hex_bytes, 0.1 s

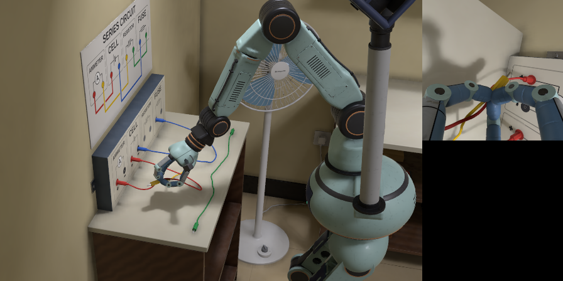R -133 1034 1386, -65 73 -22, -73 -51 46, 1, tips 0 -9 133, 5 3 130, -8 6 133. Base. Camera 1122, 1 54 84, 100 -2 0

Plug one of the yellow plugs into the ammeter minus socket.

7D18257FE74876088FFFF800800800800800800800800800800800800
